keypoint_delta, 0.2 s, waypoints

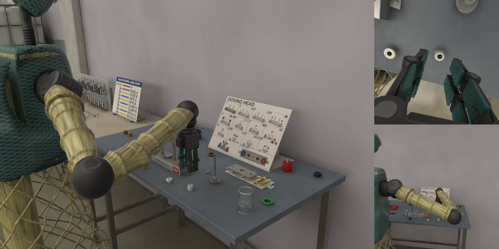R -15 563 1226, -2 100 0, 60 1 -80, 38. Base. Camera 668, -1 30 95, 100 4 0

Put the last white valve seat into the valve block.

R502531497500501498500500498 B500500500
